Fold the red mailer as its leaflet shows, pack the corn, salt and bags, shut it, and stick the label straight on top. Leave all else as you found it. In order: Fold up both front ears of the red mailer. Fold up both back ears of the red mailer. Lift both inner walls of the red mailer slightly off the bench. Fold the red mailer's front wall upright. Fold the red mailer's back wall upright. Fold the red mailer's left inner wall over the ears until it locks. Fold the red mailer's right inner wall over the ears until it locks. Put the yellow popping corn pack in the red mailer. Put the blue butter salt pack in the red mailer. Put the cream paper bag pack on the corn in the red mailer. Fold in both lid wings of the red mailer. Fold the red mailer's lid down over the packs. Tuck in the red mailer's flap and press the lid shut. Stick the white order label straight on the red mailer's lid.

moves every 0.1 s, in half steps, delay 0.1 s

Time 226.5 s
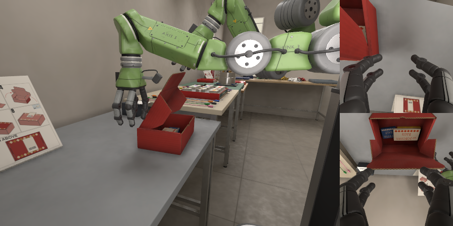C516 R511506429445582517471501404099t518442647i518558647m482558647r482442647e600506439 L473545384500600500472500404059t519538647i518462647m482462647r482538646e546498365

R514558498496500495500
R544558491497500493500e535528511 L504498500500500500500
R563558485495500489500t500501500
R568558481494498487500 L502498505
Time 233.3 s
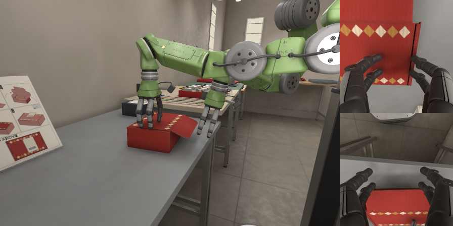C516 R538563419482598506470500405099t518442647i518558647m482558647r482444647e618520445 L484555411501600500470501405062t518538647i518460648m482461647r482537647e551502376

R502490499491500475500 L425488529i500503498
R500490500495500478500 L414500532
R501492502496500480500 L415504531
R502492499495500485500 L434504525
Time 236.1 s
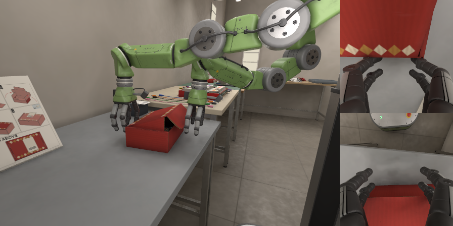C516 R526564423494600502470500405099t518442647i518558647m482558646r482442647e603518442 L460563420500600500470500405059t518538647i518463646m482461647r482538647e529488386

R490486502496500491500 Lt501500499
R483472505495502485500 Li500498500
R477468508495502485500m500501501r500501500
R477470508495500489500
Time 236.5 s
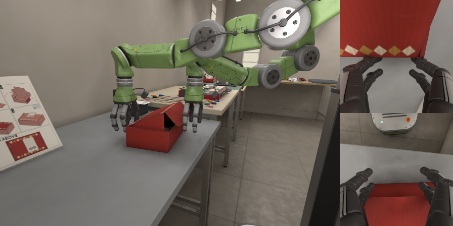C516 R524560424502600499470500405099t518442647i518558647m482558646r482441647e598515441 L460563420500600500470500405059t519538646i518463646m482461647r482538647e529488386

R475474509
R475478509500502500500r500501499
R473486508503502507500 Li500498501
R471494509505502515500m500500499
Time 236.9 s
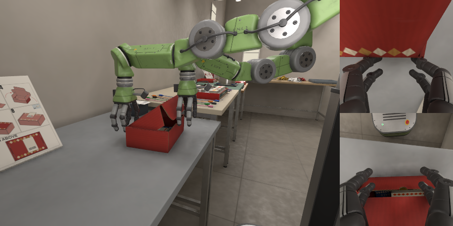C516 R519556426504600498470500405099t518442647i518558647m482559647r482443647e591510441 L460563420500600500470500405059t519538646i518462646m482461647r482538647e529488386

R472500510505502517500
R474502510505500517500m500500499r500499500 Lt500501500
R483500505503500512500
hold
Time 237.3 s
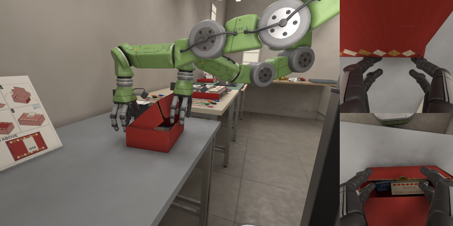C516 R512556428492600502470499404099t518442647i518558647m482558646r482443646e590513441 L460563420500600500470500405060t519538646i518462647m482461647r482538647e529488386

Li500498500
hold
R502502499501502502500 L506496499500500500500
R502512499505500511500 L500488500t499500501
R504522498507500521500 L493476499500498500500
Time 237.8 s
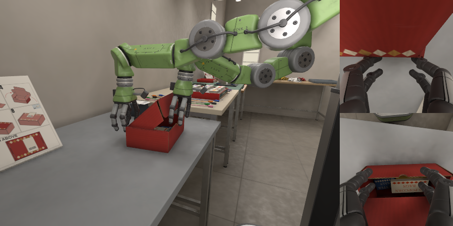C516 R511556428489599503470499405099t518442647i518558647m482558646r482442646e591514441 L460562420500600500470500405060t519538646i518462647m482461647r482538647e529488386

R504528498508500523500 L495454498
R504528500507500521500 L507442497i500501500
R504518498504500514500 L532432488t501500500e527520488
Rm500500501r500500501e507516501 L558428478e549534478
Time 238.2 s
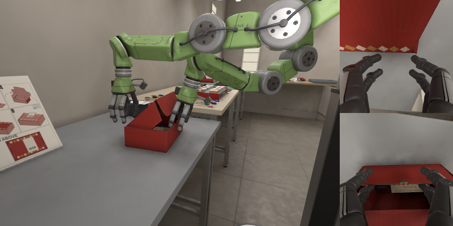C516 R511562428474596508471500404099t518442647i518558647m482559646r482442646e599521441 L460552420500600500471500404061t518538647i518461647m482461647r482538647e529485386

L573424472
Rm500499501 L574426474
L566438477
Rm500499500 L555460482
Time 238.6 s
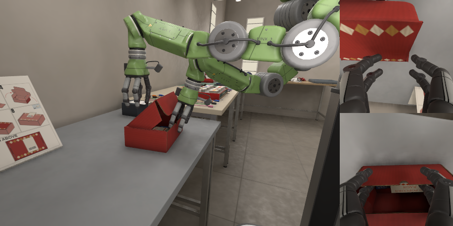C516 R511562428473596508470500404099t518442647i518558647m482558647r482441647e600523441 L474537415499600501471500404061t519538647i518461647m482461647r482538647e541490380

Rr500502500 L536498488
L521530493
R501502502500500500500 L519540494
R500500500501500502500 L525540491
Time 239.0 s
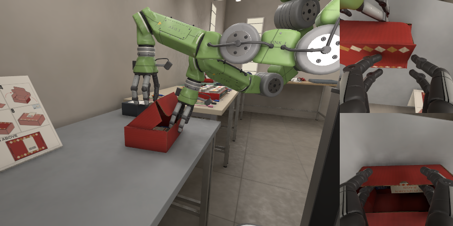C516 R512562428473596508471500404099t518442647i518558647m482558647r482442647e600523441 L481537413499600501471500404060t519538647i518462646m482461647r482538647e547492378

R502498499503500507500 L528544490
R502496499503500512500 L526546490
L523540492
R502494499502500504500 L519536494
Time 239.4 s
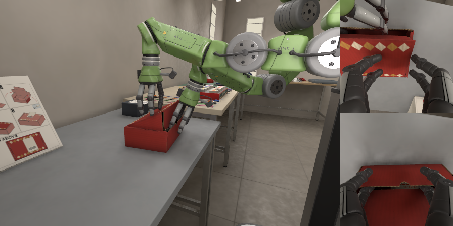C516 R512563428468594509471500404099t518442647i518558647m482558647r482443647e603524442 L485545411500600501471501404060t519538647i518462646m482461647r482538647e552497375

R505484498502500505500 L511524495
R510472498501500508500
R517466495501500508500m500500499r500499499 L505508498
R527466492501500508500t500502500i500497500m500498500r500502500 L508512499
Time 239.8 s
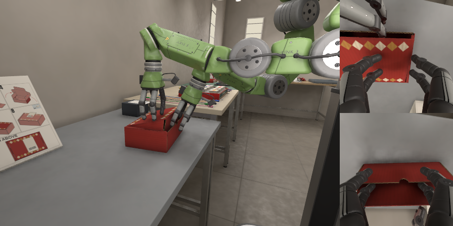C516 R513559427464593510471499404099t518442647i518558647m482558647r482443647e605525442 L487548410500600501471501404061t519538647i518461647m482461647r482538647e554500375

R538466487502502505500t500508500i500492500m500493500r500507500 L508518499i500501501
R550462484502502504500t500511500i500488500m500488500r500512500 L507520497
R554464483t500510500i500488500m500488500r500512500 L507520497
R553466485t500506500i500488500m500488500r500512500 L509518496i500501500
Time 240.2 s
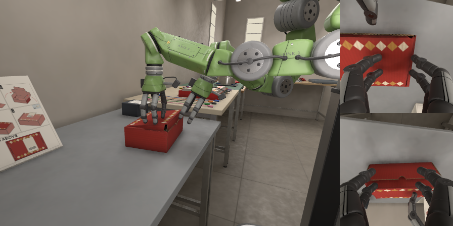C516 R523550424460591512470499405078t518453647i518547647m482547647r482453647e613523444 L488552410500600500471500404061t519538647i518462647m482461647r482538647e555502374

R543472488t500504500i500488500m500488500r500512500 L512518497
R531480491t500504500i500488500m500488500r500512500 L514520496
R517490495t500506500i500488500m500488500r500512500 L509522496
Rt500508500i500488500m500488500r500512500 L504518498
